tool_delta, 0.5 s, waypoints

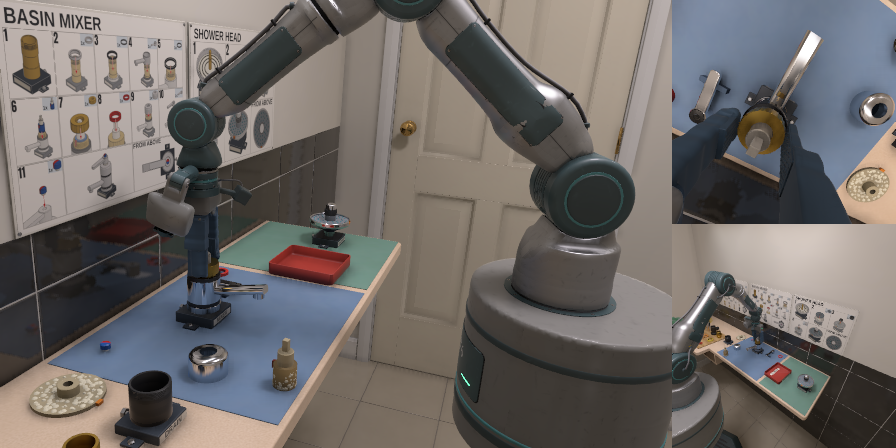R -209 367 875, 0 100 1, -8 1 -100, 51. Base. Camera 472, 2 30 95, 100 -7 0

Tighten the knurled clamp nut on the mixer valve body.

R480489501499499604494 B500500500
